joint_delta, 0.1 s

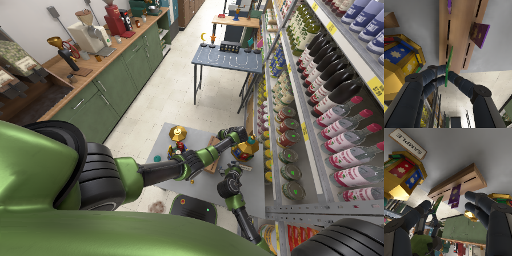R joints -37 -31 122 -57 -64 -76, 385 -128 211, 50 16 -85, -67 70 -26, 62, tips 0 -40 145, 12 39 147, -12 39 147. L joints -40 32 53 -41 -98 -55, 577 -75 171, 22 -1 -97, 15 99 3, 0, tips 0 5 144, 12 -8 146, -12 -8 146. Torso joints 813. Base. Camera 101 16 1006, 52 15 -84, 27 -96 0

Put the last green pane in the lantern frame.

R498500500499498501501t500501500i500500500m500500500 L543348771485544393500t500463469i500533478m500533478 B500500500
